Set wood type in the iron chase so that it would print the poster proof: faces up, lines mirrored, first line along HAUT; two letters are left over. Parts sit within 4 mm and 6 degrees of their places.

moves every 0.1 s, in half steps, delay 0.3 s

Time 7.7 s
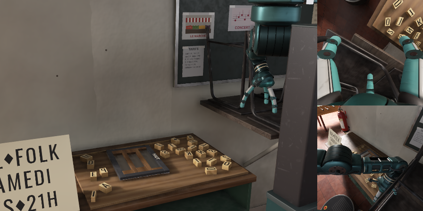C517 R616611630500600500454500589148t500416653i573542653m427542653e596534584

hold
R508500522510494498500t500506500i495497500m505497500
R518500557526486494500t500512500i490494500m510494500
R518500557526486494500i490494500m510494500
R510498529514492496500t500509500i491495500m509495500
Rt500506500i491495500m509495500
R500498503t500505500i491495500m509495500
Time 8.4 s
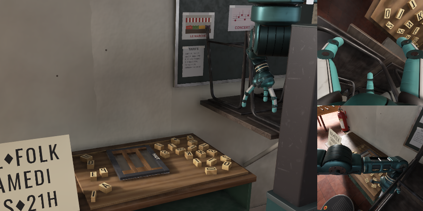C517 R618611637502599512449491585135t500424653i566538653m434538653e596533584

Rt500505500i491495500m509495500
Rt500507500i491495500m509495500
Rt500508500i490495500m510495500
Rt500508500i490494500m510494500
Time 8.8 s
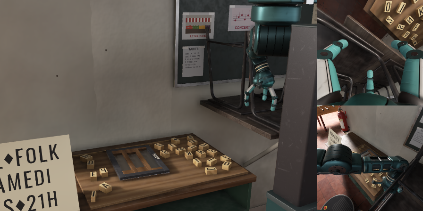C517 R619611640503599515447489584116t500432653i556533653m444533653e596533584

Rt500508500i490494500m510494500
Rt500508500i491495500m509495500
R500500497t500508500i496497500m504497500
Rt500508500i497498500m503498500
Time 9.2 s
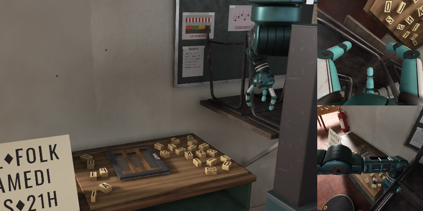C517 R619611640503599515447489584091t500442653i544526653m456526653e596533584

hold
Rt500502500i494496499m506496499
Rt500503500i499500500m501500500
R499498502i498499499m502499499
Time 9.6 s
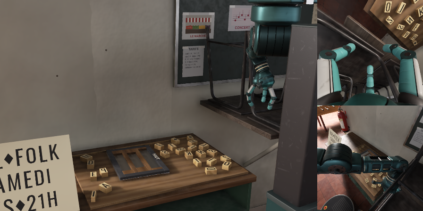C517 R619611639503599515447489584075t500451653i538522653m462522653e596532584

R498492509503504500500t500505499i497499499m503498499
R497476526511512499500t500503500i502501500m498501500
R493454546521520500500t500502500
R491434560528528500500e494504500
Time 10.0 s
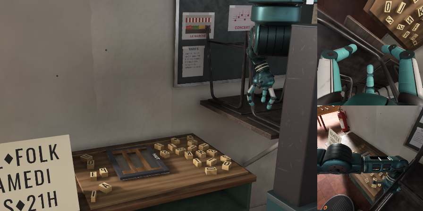C517 R619611640503599515447489584068t500455653i535520652m465520652e596532584

R492424562531530500500e493512502
R495426553527528502500e494510498
R492444538521522502500e494506500
R493466520513514503500
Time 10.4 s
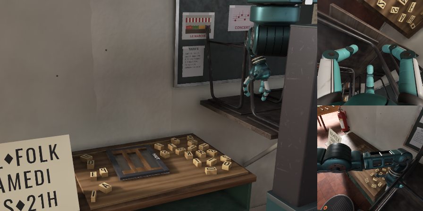C517 R616600650507595530462475589069t500457653i537521652m463521652e595533584

R494482508
hold
hold
hold
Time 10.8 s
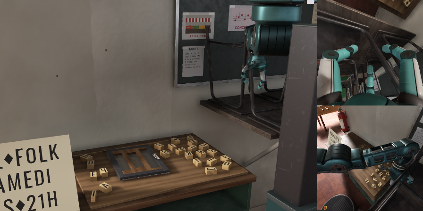C517 R615589657510590541475462589069t500457653i537521652m463521652e594534584

hold
hold
R500500500
R499500502
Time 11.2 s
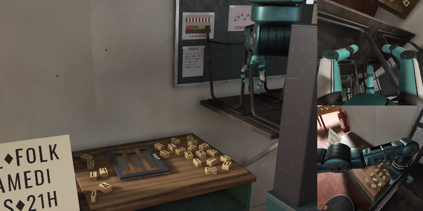C517 R615589657510590541475462589069t500457653i537521652m463521652e594533584

hold
R500500500
hold
hold
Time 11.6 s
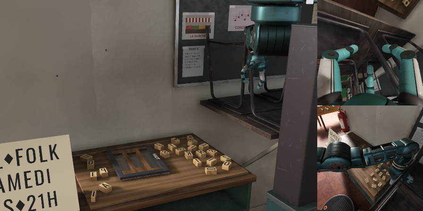C517 R615589658510590541475462589069t500457653i537521652m463521652e594532584

R493500502503508503500
R482500506506520505500
R467504511509536511500
R453504515516552516500
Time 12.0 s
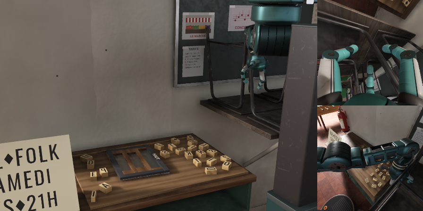C517 R615589658510590542476462589069t500457653i537521652m463521652e594532584

R442504519519566521500
R435508521521572525500
R433506524524576528500
R433508524525578529500
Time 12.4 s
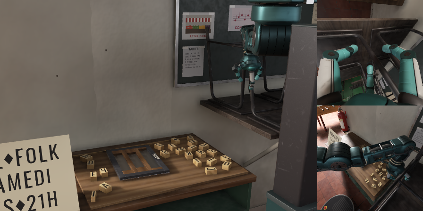C517 R607590660516588546508453588069t500457653i537521652m463521652e591534584

R433506524525576529500
R434506523526576528500
R434506523528574529500
R434506520530572530500
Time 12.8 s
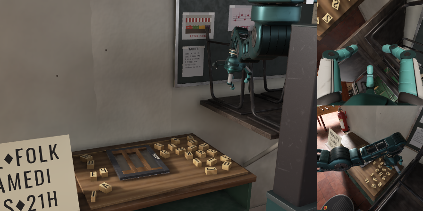C517 R593591666526584548562447558069t500457653i537521652m463521652e586544583

R440506518528566526500
R450508516526556522500
R464506512520540517500
R479504506512524510500
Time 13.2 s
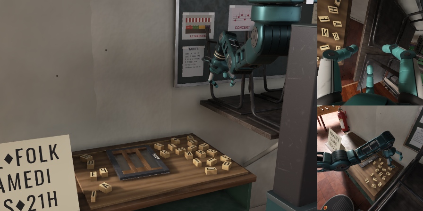C517 R578593670535581548591458504069t500457653i537521652m463521652e578555580

R492502504
R497502500503502500500
hold
R500500500500500500500
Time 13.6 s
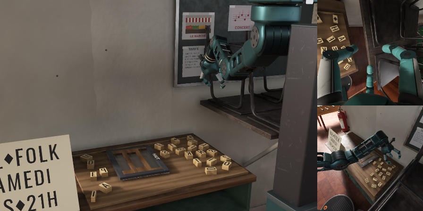C517 R572594672539579547592469476069t500457653i537521652m463521652e572560577

hold
hold
hold
R503504500e500506500
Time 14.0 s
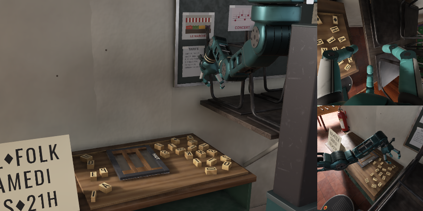C517 R571594672539579548592469475069t500457653i537521652m463521652e571561577

R500512500e500514500
R500520500e500522500
R500528500e500530500
R500536500e500538500
R500546500e500544500
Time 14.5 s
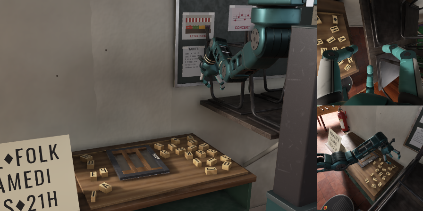C517 R571596672539579548592469475069t500457653i537521652m463521652e572562577

R500552500e501546498
R500552500e500546497
R500544500e500544500
R500544500e500544500
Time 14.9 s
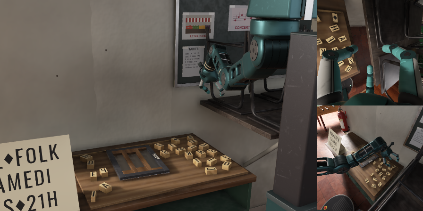C517 R571605672539579548592469475069t500457653i537521652m463521652e572570577

R500542500e500544500
R500542500e500544500
R500546500e500546500
R500548500e500546500
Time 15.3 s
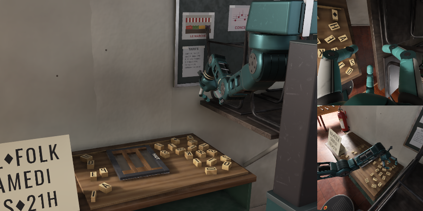C517 R571614672539579548592469475069t500457653i537521652m463521652e572580577

R500546500e500546500
R500544500e500546500
R500544500e500546500
R500544500e500546500
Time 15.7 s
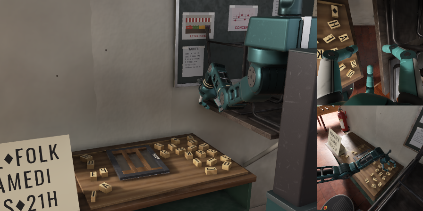C517 R571625672539579548592469475069t500457653i537521652m463521652e572590577

R500544500e500544500
R500544500e500544500
R498542499e500544500
R498542499e500544500
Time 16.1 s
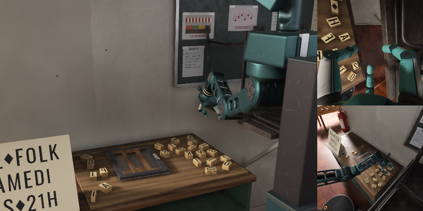C517 R571635672539579548592469475069t500457653i537521652m463521652e572600577

R500544500e500544500
R500544500e500544500
R500542500e500542500
R500542500e500542500
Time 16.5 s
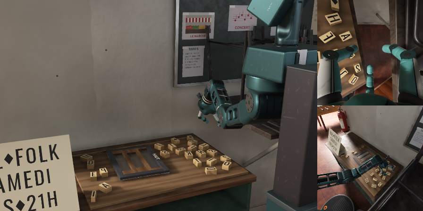C517 R571645672539579548592469475069t500457653i537521652m463521652e572609577

R500542500e500542500
R500542500e500542500
R500536500e500540500
R500530500e502538501
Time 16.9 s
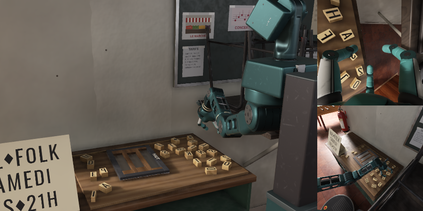C517 R571654672539579548592469475069t500457653i537521652m463521652e572619577

R500520500e500528503
R500512500
hold
hold
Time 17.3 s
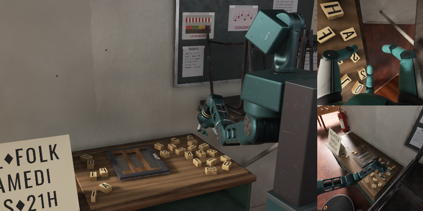C517 R571661672539579548592469475069t500457653i537521652m463521652e572627577

hold
hold
R500524494493500505500
R499546489488500511500
R500556487487500512500
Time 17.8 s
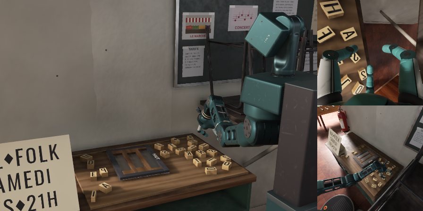C517 R571662672539579548592469475069t500457653i537521652m463521652e572629577

R499552489487500512500
R500532494491500508500
R500510497
hold
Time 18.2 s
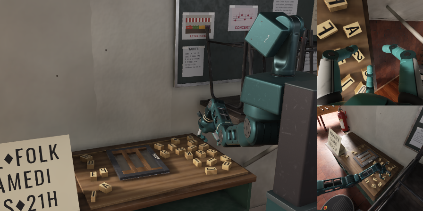C517 R571670670535584542593473477069t500457653i537521652m463521652e573629577

hold
hold
R502514501
R500526503500502500500
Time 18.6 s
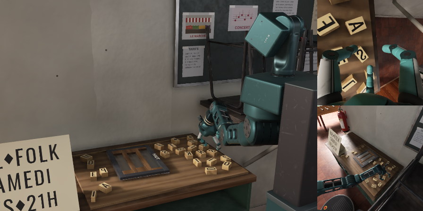C517 R571675669532587538594475478069t500457653i537521652m463521652e574628578

R500530503
R500528503
R500524500
R500516500t500503500i498499500m502499500
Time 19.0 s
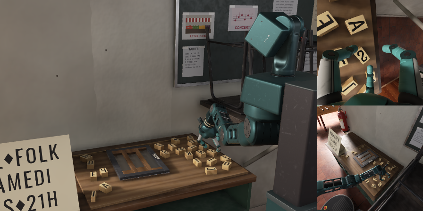C517 R571678670532587538594475477069t500457653i537521652m463521652e574628578

R500510500t500509500i493496500m507496500
Rt500512500i490494500m510494500
Rt500502499i497498499m503498499
Rt500503499i495497499m505497499
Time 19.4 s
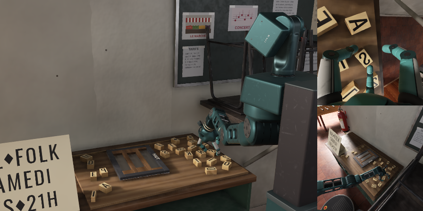C517 R571683670532587538594475477067t500458653i537521652m463521652e574628578

Rt500505499i496498499m506496499
hold
Rm505497499
hold
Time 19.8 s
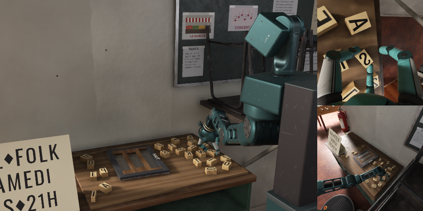C517 R571683670532587538594475477054t500464652i530517652m469518652e574628578

hold
R500498500
R500484500
R498466499
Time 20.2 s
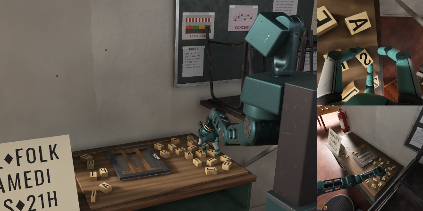C517 R571683670532587538594475477050t500466653i526515651m469518653e574628578

R495454496
R485452493498496499500
R463466485498488499500
R440484478497482497500
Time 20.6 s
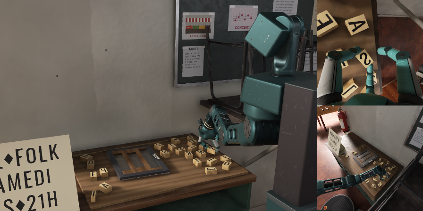C517 R571678670532587538594475477050t500466653i526515651m469518653e574628578

R416498466494474498500
R400498457494468498500
R394500452495466496500
R394498452495466496500
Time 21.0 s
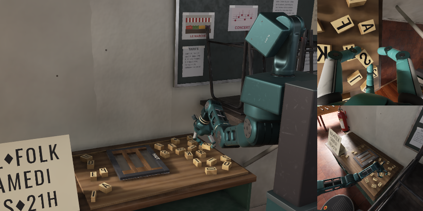C517 R561672666529587540596474488050t500466653i526515651m469518653e571630577

R391500452497466497500
R391500452497466497500
R392500451497464497500
R392498451500464497500
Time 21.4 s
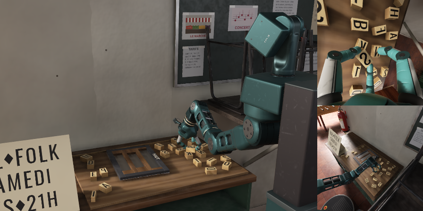C517 R538672656520588544595471513050t500466653i526515651m469518653e561635572

R394500452500466497500
R392500451500466497500
R392498451500466497500
R394500452501466498500
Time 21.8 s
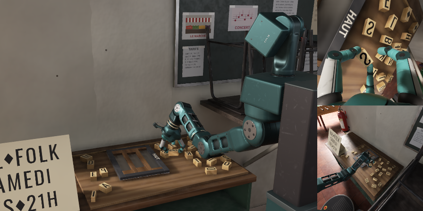C517 R517672646512588547588469535050t500466653i526515651m469518653e551637568

R398498453503468497500
R405498454503470497500
R423502464503476500500
R448506475503482500500
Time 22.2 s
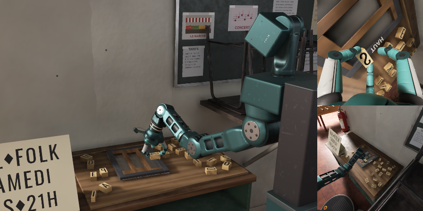C517 R491672634500587549574467558050t500466653i526515651m469518653e540634563

R472508487
R491508495500496500500
R498506499
hold
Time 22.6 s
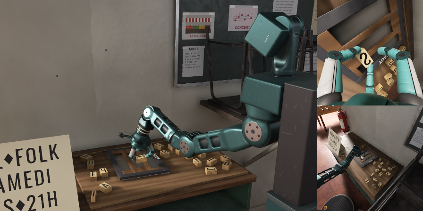C517 R476672627493586551563464569050t500466653i526515651m469518653e532631560

hold
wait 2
R499508504500502503500
R498516509
R499522507502500501500
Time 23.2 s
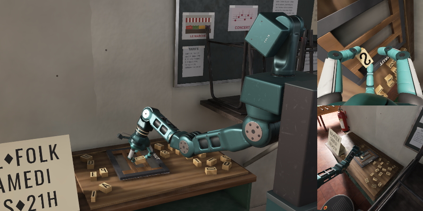C517 R475674626493586551562464569050t500466653i526515651m469518653e531631559

R499520504
R498514499
R497504497
R500502497498500506500
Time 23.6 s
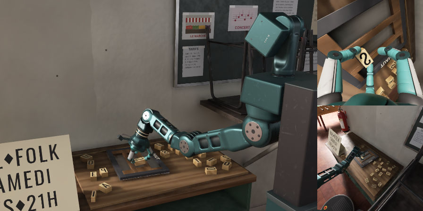C517 R475676628492585551563465569050t500466653i526515651m469518653e532631560

R501502498495500512500
R504504498494500516500
R506508500494500516500
R504508498497500510500
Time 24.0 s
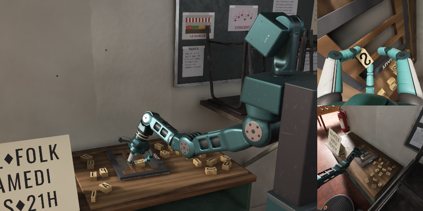C517 R475678628491586551564466569050t500466653i526515651m469518653e532632559

R503508497
hold
R501502498t500502499m504497499
Rt500501500m501499500
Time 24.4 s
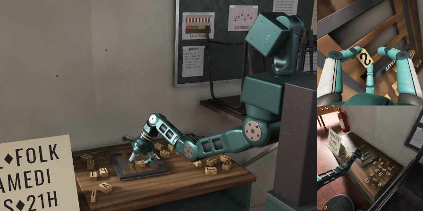C517 R476680627482586548567475570050t500466653i526515651m468518653e536636560

Rt500499500m499500500
Rt500499500i501501500m498501500
Rt500498500i502501500m498501500
Rt500498500i503502500m497502500
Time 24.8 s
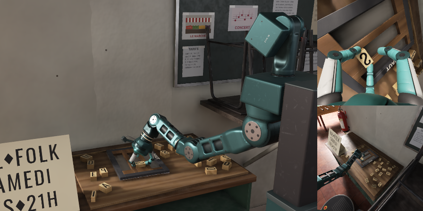C517 R476680627482586548567475570050t500466653i526515651m469518653e536637559

Rt500496500i503502500m496502500
Rm496503501
Rt500496500m495503501
R500502500
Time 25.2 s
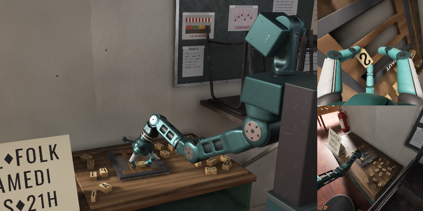C517 R476680627482586548567475570053t500465653i527516652m468519652e536637559

hold
Rm495503501
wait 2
R500488500m495503501
R503474500
R504456501499502504500t500501500i502501500m499500500
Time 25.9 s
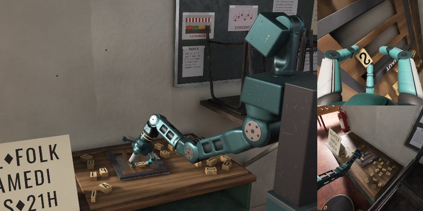C517 R476680627482586548567475570059t500461653i530517652m465520652e536637559

R510446498498504509500t500497500i506503501
R521436491496506515500i507504501
R532428487492510522500
R544414485488514529500m501499499
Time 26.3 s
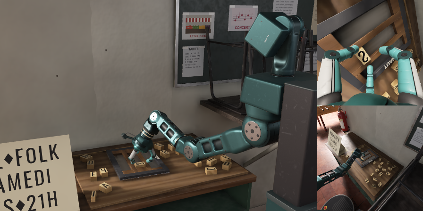C517 R476675627481586548568476570063t500460653i530517652m461522653e537637560

R552402481484516534500
R555396478483516535500
R552396479483514535500
R547406482484514534500
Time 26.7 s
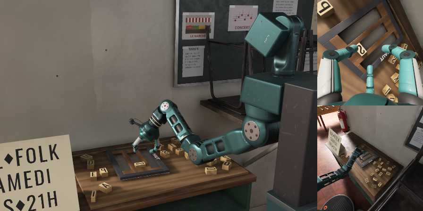C517 R481661625473585545574488566069t500458653i536521653m462522653e543640561

R540418484485512530500
R529442488489508519500
R518464494493504512500
R507484498
